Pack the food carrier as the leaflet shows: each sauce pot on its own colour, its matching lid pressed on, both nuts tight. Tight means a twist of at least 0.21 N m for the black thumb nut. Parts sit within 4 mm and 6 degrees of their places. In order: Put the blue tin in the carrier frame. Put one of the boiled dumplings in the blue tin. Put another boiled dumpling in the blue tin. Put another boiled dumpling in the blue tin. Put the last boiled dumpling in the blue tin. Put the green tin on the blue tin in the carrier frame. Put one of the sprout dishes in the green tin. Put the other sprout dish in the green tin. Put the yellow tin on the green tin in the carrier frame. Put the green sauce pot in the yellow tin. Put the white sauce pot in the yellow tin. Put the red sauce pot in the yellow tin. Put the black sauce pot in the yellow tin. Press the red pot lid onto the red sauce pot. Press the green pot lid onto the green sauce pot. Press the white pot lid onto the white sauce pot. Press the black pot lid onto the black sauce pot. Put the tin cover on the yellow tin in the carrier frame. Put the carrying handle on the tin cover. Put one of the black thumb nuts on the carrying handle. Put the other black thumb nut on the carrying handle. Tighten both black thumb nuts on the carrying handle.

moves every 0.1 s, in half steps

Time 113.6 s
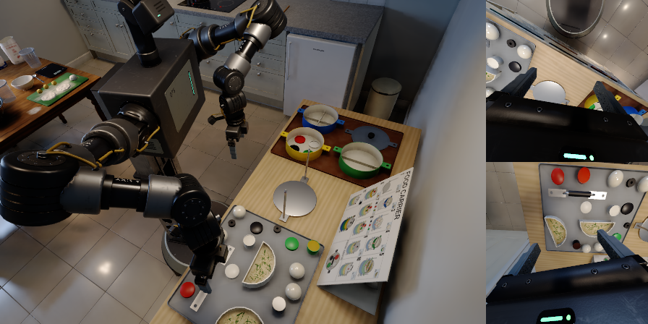C549 R466684318500600500524500597110e411585315 L480698442500600500524500597110e512593482

hold
R500494500 L500494500
R500480500e500482500 L500480500e500482500
R500466500e500464500 L500466500e500466500
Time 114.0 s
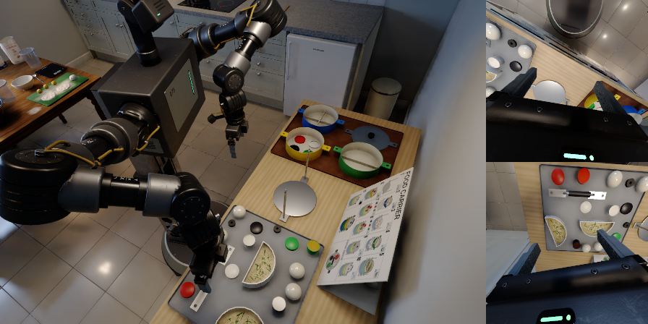C549 R466682318500600500524500597110e411584315 L480695442500600500524500597110e511591482

R499460502e502458499 L499460502e501458498
R498470501e502468499 L499470502e501470498
R499484502
L500498500
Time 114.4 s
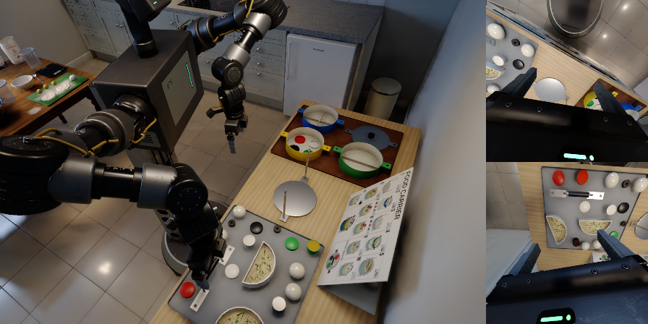C549 R466677318500600500524500597110e411577315 L480690442500600500524500597110e512585482

hold
hold
hold
hold
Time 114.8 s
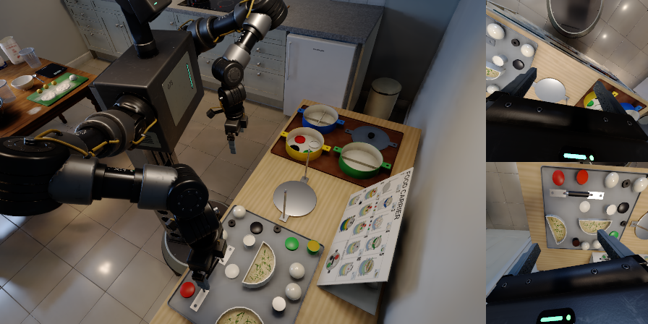C549 R466677318500600500524500597110e411577315 L480690442500600500524500597110e512585482

B500500502
B500500509
B500500519
B500500529
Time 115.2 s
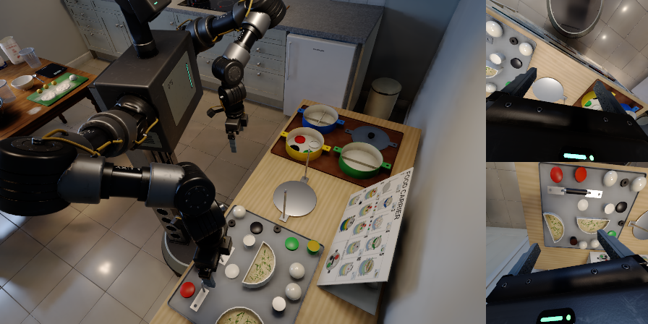C549 R470677320500600500521500598110e414577315 L480690444500600500521500598110e511585484

R503498503 B500500537
L501500504 B500500546
R503498503 B500500555
B500500562
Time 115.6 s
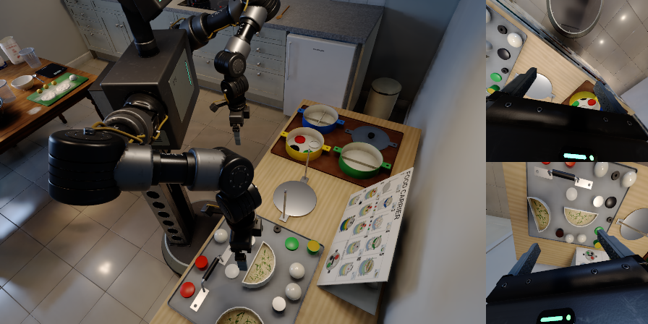C549 R490677331500600500508500600110e433577318 L482690455500600500507500600110e508585497

L501500502 B500500568
B500500574
R501498502 B500500579
B500500583
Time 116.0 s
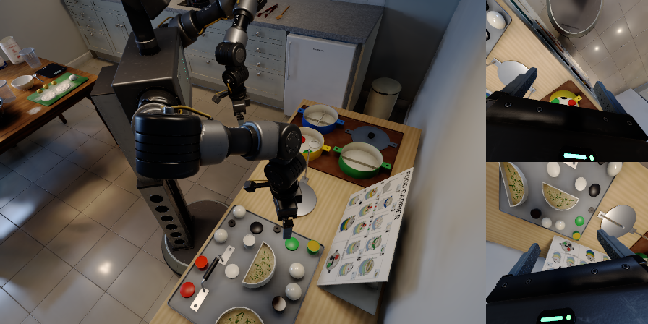C549 R516677352500600500486500599110e462577327 L482690472500600500486500599110e499585518

B500500585
B500500587
R498500501 B500500588
B500500588
